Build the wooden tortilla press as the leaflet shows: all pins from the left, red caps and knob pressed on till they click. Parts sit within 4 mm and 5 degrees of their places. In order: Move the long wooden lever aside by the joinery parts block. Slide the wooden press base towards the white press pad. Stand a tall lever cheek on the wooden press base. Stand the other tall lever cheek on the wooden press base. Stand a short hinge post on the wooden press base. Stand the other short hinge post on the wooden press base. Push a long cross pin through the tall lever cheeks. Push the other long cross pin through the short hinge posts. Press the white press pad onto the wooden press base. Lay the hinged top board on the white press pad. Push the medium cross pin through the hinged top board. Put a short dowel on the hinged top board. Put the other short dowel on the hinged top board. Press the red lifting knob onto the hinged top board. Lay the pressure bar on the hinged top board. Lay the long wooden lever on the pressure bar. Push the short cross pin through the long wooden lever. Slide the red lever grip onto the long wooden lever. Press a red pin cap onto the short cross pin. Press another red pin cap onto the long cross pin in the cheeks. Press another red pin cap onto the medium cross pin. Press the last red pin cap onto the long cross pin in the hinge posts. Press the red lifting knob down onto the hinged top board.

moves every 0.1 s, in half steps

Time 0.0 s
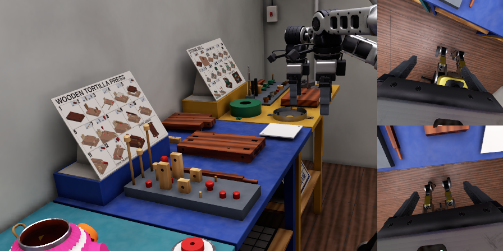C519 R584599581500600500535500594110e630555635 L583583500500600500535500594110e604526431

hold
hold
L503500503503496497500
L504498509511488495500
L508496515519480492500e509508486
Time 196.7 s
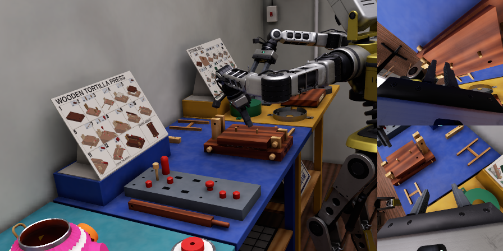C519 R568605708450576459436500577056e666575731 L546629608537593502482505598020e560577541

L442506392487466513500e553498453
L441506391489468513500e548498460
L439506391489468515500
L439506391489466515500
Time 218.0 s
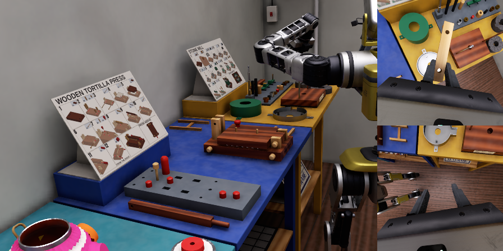C519 R685593695466594505514500599056e746560637 L615594719479587545590500543023e571568654

B432500501
B433500501
R500500500 B436500501
B441500501
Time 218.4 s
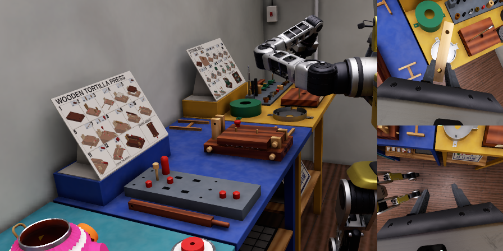C519 R681593670466594505514500599056e741560608 L611594693479587545590500544023e567568625

B448500501
B455500500
B462500500
B470500500
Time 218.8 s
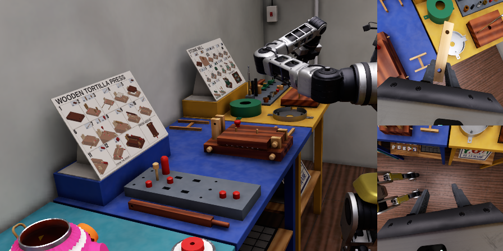C519 R677593646466594505514500599056e738560588 L608594670478587545590500544023e564568605

B479500500
B489500500
B497500504
B501500513
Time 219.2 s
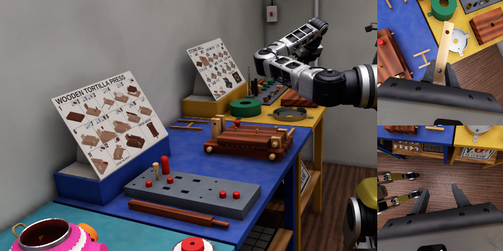C519 R676593640466594505514500599056e737560583 L606594664478587545590500544023e562568599

B501500526
L496500499500498500500 B500500540
R496500499 B499500552
R496500499500498500500 B499500562
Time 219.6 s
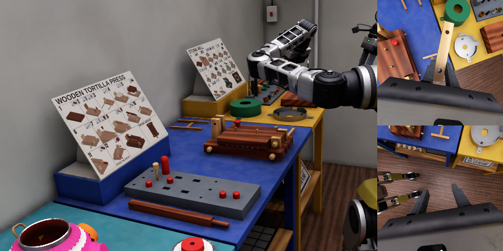C519 R662593643466594501503500600056e729560592 L590594659473587542584500554023e554568589

L498500500e500490498 B500500569
Le500492498 B500500573
B500500574
B500500573
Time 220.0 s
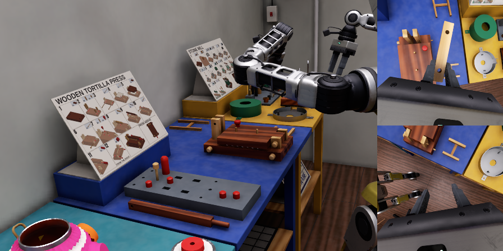C519 R634593643466594493480501598056e710560608 L560594643465587535570500571023e539567567

B500500569
B500500562
B500500553
B500500542
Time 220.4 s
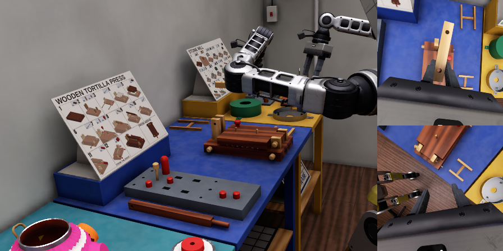C519 R609593637469594487462500593056e691560618 L537594623459587528556500583023e531567545

R502500501 B500500529
L502498501 B500500514
R504500501 L505498503
R502500501
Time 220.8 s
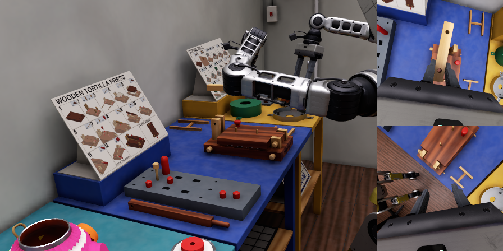C519 R603593635469594485457500590056e686560620 L531594617457587526551500586023e530567539

hold
hold
hold
hold
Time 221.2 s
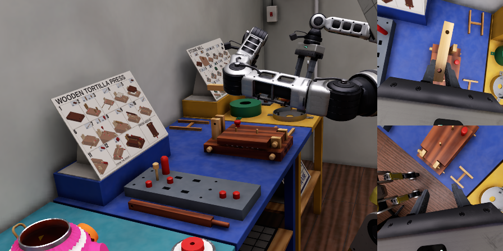C519 R603593635469594485457500590056e686560620 L532594618457587526551500586023e530567539

R500504500 L502504501
R500526500 L513520503
R500550500 L526542506500498500500
R500560502500502500500 L537566510500496500500
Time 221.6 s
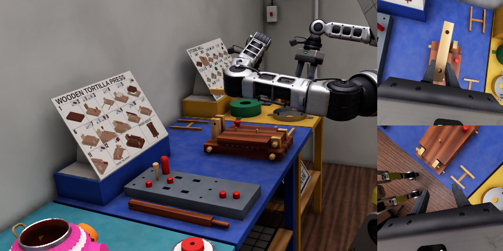C519 R603600635469594485457500591056e686563620 L536600619457587525550500587023e530569540

R502552501 L546582512500496500500
R502530500 L552590512500496500500
L552590512500496502500e517536527
L550592513e521534530
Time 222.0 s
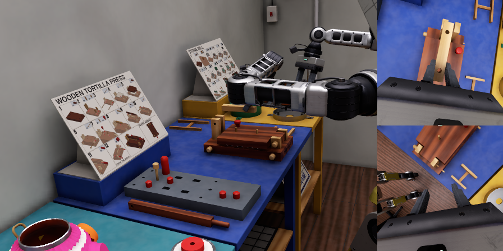C519 R603606635469594485458500591056e688566621 L546619621455586524547500588023e533577546

L546588512500498500500
L530574507
L513552503500498500500
L504528499
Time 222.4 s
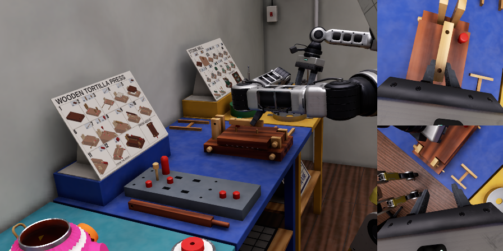C519 R603606635469594485458500591056e688567621 L552633623455586523546500589023e537584550

R500500500
hold
hold
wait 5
L500504500
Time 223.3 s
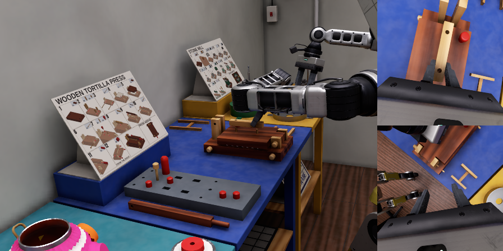C519 R603606635469594485458500591056e688567621 L552634622455586523546500589023e537585550

L498508500
L500510500
L500510500
L500512500
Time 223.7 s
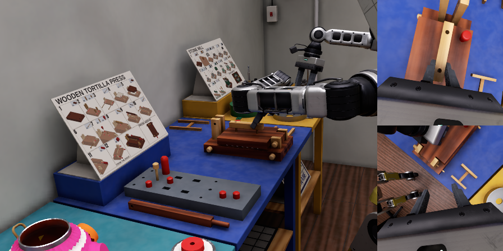C519 R603606635469594485458500591056e688567621 L552636622455586523546500589023e537586550

L500512500
L500512500
L500512500
L500510500
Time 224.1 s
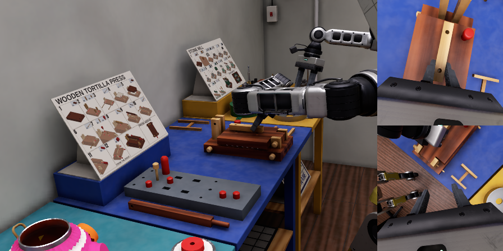C519 R603606635469594485458500591056e688567621 L552639622455586523546500589023e537587549

L500510500
L500510500
L500508500
hold
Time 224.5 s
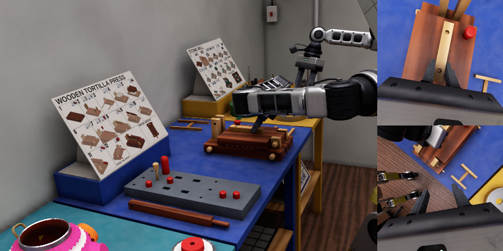C519 R603606635469594485458500591056e688567621 L552640622455586523546500589023e537588549

hold
L500502500500498500513
hold
hold
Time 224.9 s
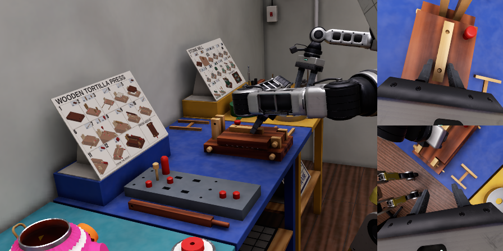C519 R603606635469594485458500591056e688567621 L552641622455586523546500589036e537588550

hold
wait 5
L507472496500502500516
L510446489e493468497
L493440471
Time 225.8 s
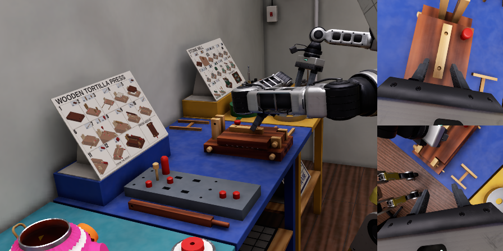C519 R603606635469594485458500591056e688567621 L553635622455586523546500589052e537585549

L468456450
L438480430500500498500
L421500418
L415510411498500499500
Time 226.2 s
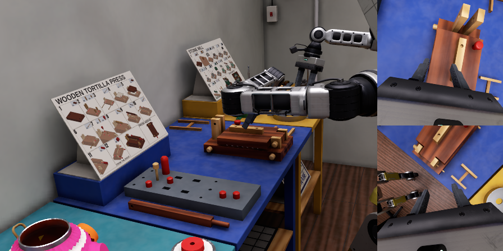C519 R603606635469594485458500591056e688567621 L541630608456587523546500589052e526583534

L415512411497500497500e460496390
L415512411e466492383
Re500496498 L415512411e481494383
L415512411500500498500e489496383
